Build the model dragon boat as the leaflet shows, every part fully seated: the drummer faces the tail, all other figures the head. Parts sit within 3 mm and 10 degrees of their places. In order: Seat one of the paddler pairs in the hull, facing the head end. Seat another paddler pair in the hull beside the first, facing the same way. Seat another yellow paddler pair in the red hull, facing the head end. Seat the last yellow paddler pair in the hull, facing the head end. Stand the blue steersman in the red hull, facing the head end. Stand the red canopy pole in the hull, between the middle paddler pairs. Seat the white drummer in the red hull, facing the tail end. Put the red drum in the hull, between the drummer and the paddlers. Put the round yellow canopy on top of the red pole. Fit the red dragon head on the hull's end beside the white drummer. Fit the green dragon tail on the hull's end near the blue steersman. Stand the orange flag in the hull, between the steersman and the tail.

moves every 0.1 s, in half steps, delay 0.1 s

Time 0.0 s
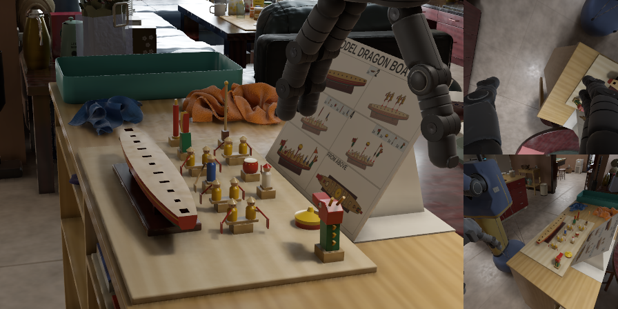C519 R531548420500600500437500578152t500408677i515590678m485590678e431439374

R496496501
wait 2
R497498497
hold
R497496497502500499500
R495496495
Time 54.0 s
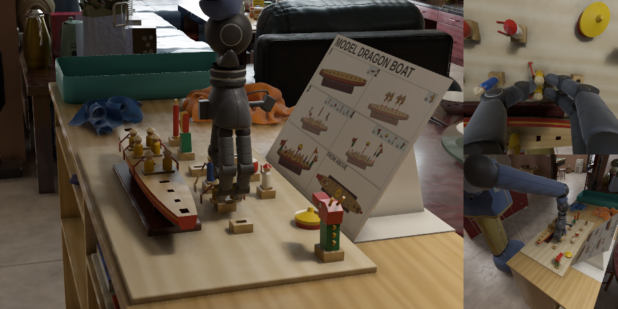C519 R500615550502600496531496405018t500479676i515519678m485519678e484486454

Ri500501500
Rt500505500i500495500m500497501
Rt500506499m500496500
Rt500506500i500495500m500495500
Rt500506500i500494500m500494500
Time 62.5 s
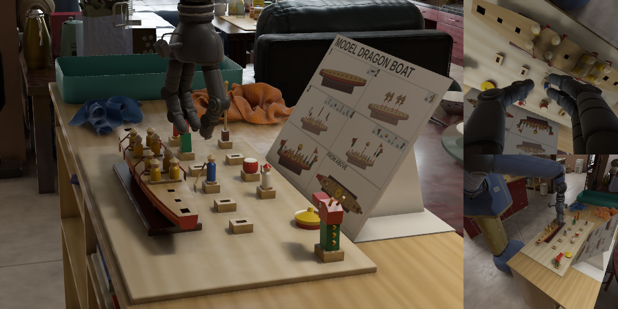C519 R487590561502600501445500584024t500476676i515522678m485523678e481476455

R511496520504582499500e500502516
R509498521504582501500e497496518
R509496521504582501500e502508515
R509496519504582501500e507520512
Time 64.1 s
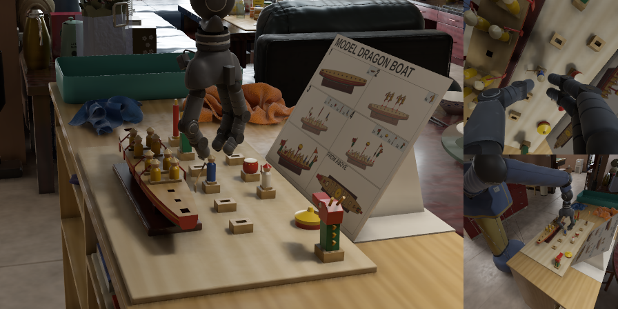C519 R493603571503600504572495569024t500476676i515522678m485523678e483484463

hold
hold
hold
R496504501t500501500i500498500m500499500
R498514501t500505499i500495499m500496499
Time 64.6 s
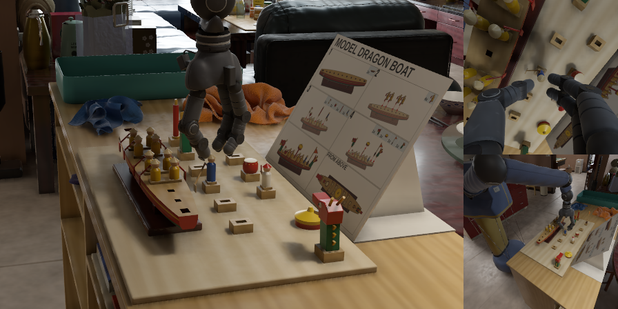C519 R493604571503600504572495569024t500476676i515522678m485522678e483484463

R498532499t500502500i500498500m500499500
R498544499t500506498i500495498m500495498
R498538499t500501500i500499500m500499500
R498522501t500505498i500495499m500496499e502512509
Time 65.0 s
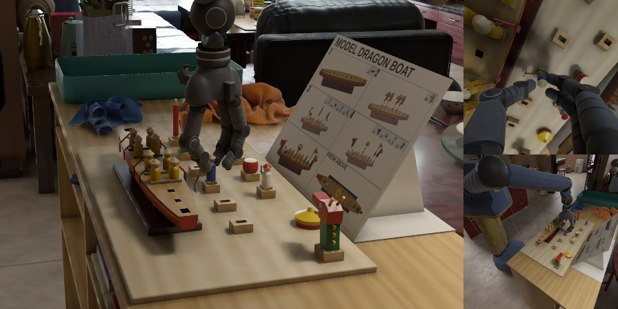C519 R494612571503600504572495569014t500481675i515518677m485519677e485489465

Rt500499501i500501501m500501501e500504506
Rt500498501i500502501
Rt500496502i500503501
R498500499t500498501
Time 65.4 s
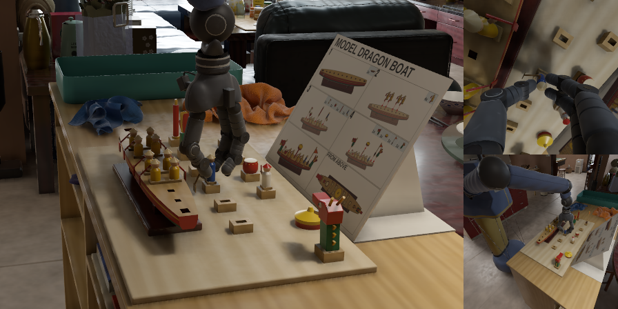C519 R493613571503600504572495569017t500480676i515519678m485519678e485489465

hold
hold
Rt500505500i500495500m500496500
hold
Rt500505500i500494500m500496500
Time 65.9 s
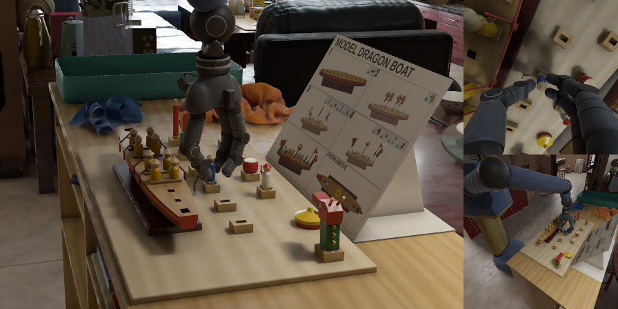C519 R494613571503600504572495569014t500481677i515517678m485518678e485489465

Rt500501500i500499500m500496501
Rm500496500
Rm500495500
Rm500494499
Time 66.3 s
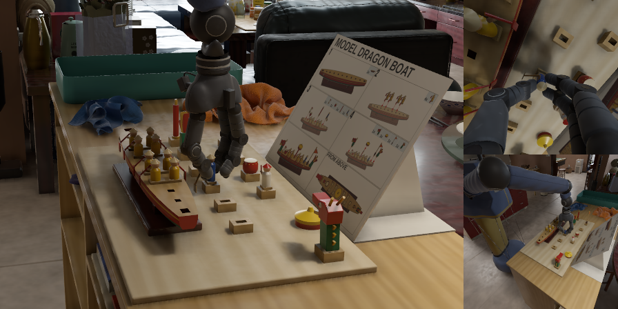C519 R494613571503600504572495569010t500483677i515517679m485513678e485489465

Rm500495500
Rt500504499i500496499m500499500
Rt500509497i500492497m500497498
Rt500513494i500488495m500494496
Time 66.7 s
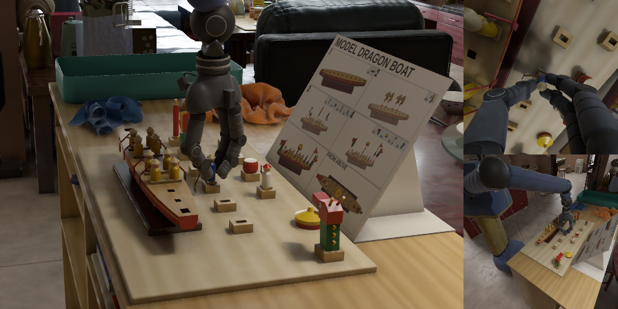C519 R494613571503600504572495569006t500484677i515516679m485508678e485489465

Rt500513494i500487495m500493496
R498492499i500486495
R498486499
R496468499t500511496
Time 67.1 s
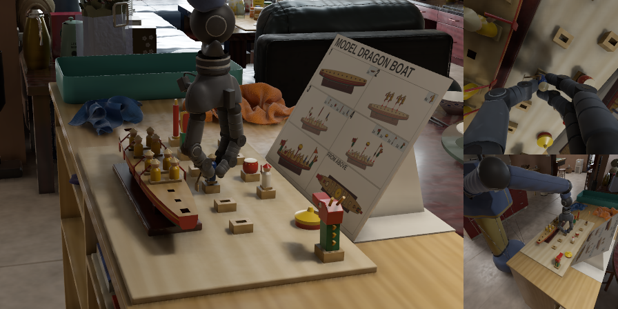C519 R494613571503600504572495569000t500486676i515517679m485502674e485489465

R496442499
R492416490e489458478
R487400473501502498500e488450461
R480406445501504498500e490458431
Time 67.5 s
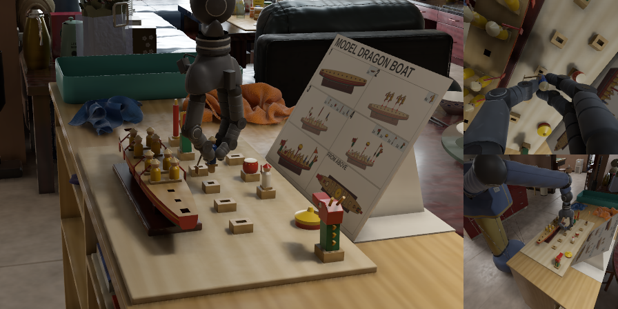C519 R493600569503600505572494569000t500487676i515517679m485502674e482480459

R471424415502504499500e492472400
R466452391502506501500e494490378
R461474379504506501500e493506367
R460494381502506501500t500510496i500484494e492518371
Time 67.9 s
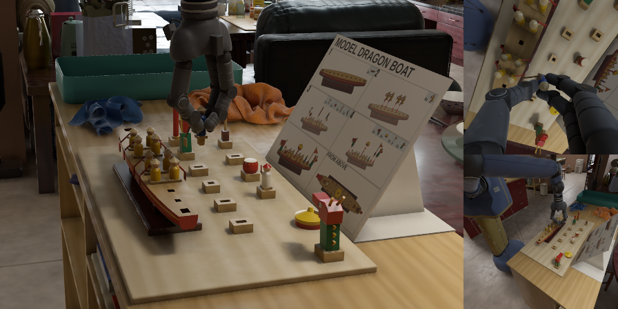C519 R487586550505600507575491566000t500487676i515517679m485502674e481477434

R463504394502506501500e490522387
R472522422500504500500
R480542451500502500500
R490548476
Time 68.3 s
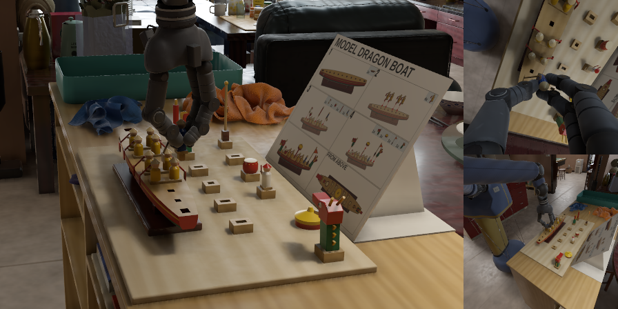C519 R481589530506599510577489563000t500487676i515517679m485502674e479482416

R494534490
R497516497
R496504499
hold
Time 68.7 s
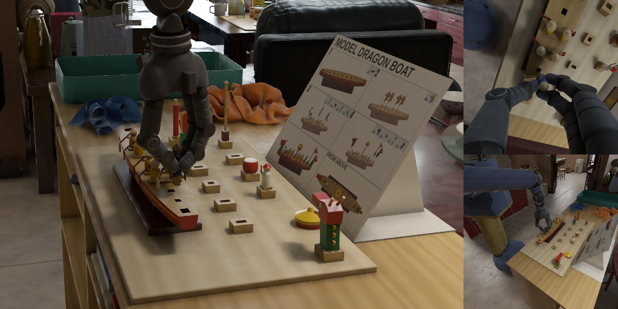C519 R480596528506599509577490563000t500487676i515517679m485502674e480485415

hold
hold
hold
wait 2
R495498503
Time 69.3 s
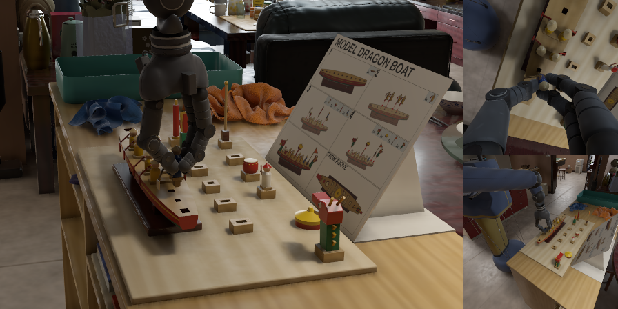C519 R480596528506599510577490563000t500487676i515517679m485502674e480485415

R493498504500502500500
R491500504502504501500
R489500503502504499500
R489500503501504498500
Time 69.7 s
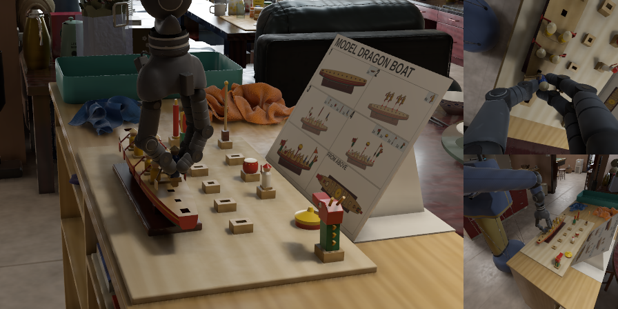C519 R479596529506599510578489561000t500487676i515517679m485502674e480485415

R490500506500504500500
R492502506
R495504503
R498506501
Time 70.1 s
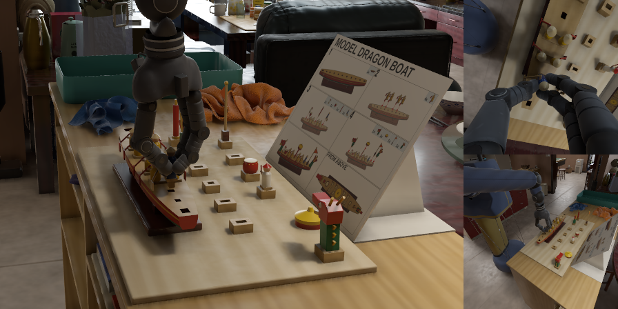C519 R478597530506599510579489560000t500487676i515517679m485502674e481486416

R498508499
R496508499
R496508499
R498506501e501504496
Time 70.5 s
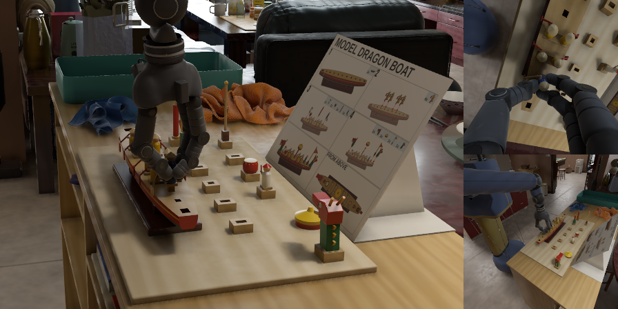C519 R478600529506599510579489560000t500487676i515517679m485502674e481487417

R498506501t500509496i500483493e501502496
R498506501
R496508499
R498506499
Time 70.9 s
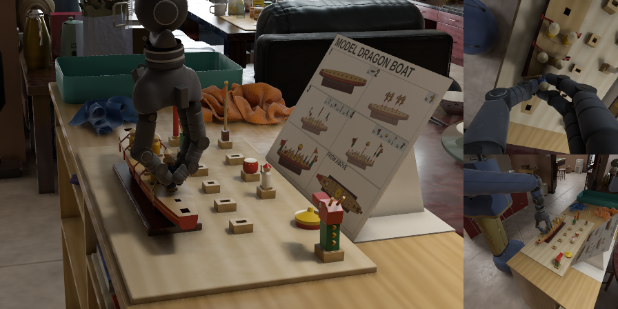C519 R478602529506599510579489560000t500487676i515517679m485502674e481487417

hold
R498496499
hold
R498498501
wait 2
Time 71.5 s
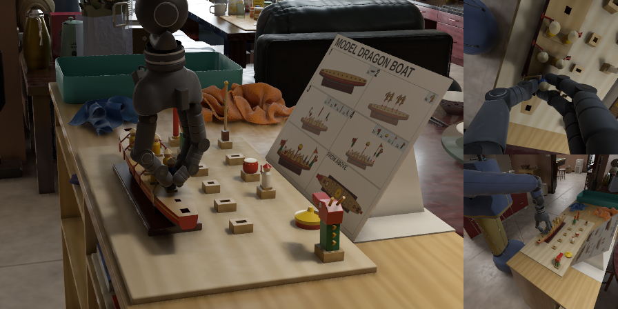C519 R478602529506599510579489560000t500487676i515517679m485502674e481487417

hold
R496496501t500505498i500492497
Rt500499500i500499500m500499500
Rt500499500i500501500m500502500
R498496499t500497500i500502500m500504500
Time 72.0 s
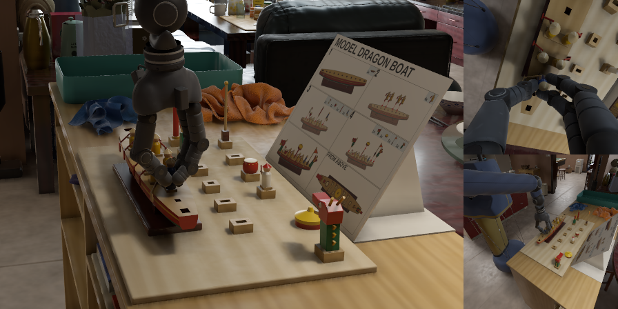C519 R478601530506599510579489560002t500485676i515518679m485502674e481487417

Rt500497500i500504500m500505501
Rt500496500m500505501
Rt500498500m500507501
R498496501t500497500i500500499m500511502
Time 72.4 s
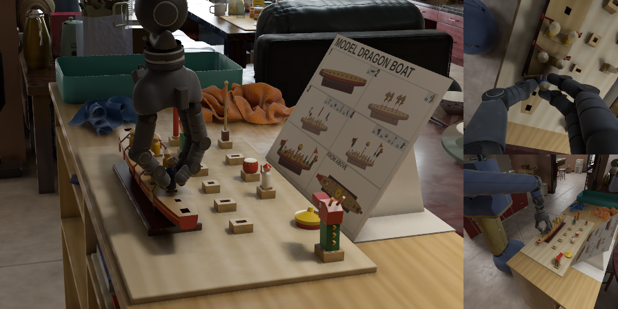C519 R478601529506599510579489560011t500481676i515522679m485508675e481487417

R498490501t500497500m500510502
R496478501m500508502
R496454501m500505502
R497436503
